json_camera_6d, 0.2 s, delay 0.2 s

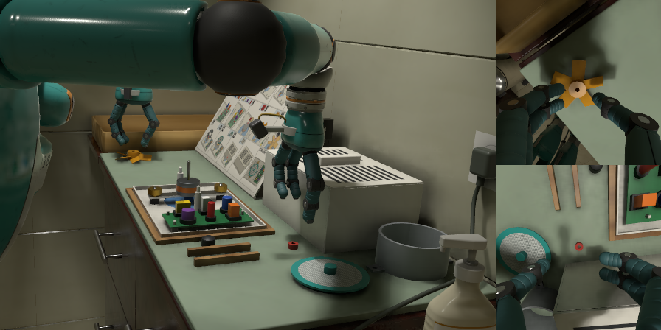R 77 58 884, -6 97 25, -30 -25 92, 62, tips 0 -47 145, 12 32 133, -12 33 135. L -275 -62 1372, -5 97 25, 97 11 -22, 37, tips 0 28 146, 12 -26 146, -12 -26 147. Base. Camera 362, 6 -97 -25
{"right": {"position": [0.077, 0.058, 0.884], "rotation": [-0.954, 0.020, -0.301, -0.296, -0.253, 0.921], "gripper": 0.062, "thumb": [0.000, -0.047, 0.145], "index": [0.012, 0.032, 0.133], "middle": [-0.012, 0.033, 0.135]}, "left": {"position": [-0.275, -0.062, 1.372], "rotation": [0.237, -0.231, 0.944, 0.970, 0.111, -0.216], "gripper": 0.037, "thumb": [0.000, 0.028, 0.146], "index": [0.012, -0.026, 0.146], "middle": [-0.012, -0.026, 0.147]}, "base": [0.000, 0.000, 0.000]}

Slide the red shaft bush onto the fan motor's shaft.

{"right": {"position": [0.075, 0.095, 0.894], "rotation": [-0.954, 0.022, -0.299, -0.294, -0.255, 0.921], "gripper": 0.036, "thumb": [0.000, -0.029, 0.129], "index": [0.012, 0.022, 0.130], "middle": [-0.012, 0.023, 0.130]}, "left": {"position": [-0.275, -0.063, 1.372], "rotation": [0.236, -0.231, 0.944, 0.970, 0.110, -0.216], "gripper": 0.037, "thumb": [0.000, 0.028, 0.145], "index": [0.012, -0.026, 0.146], "middle": [-0.012, -0.027, 0.146]}, "base": [0.000, 0.000, 0.000]}
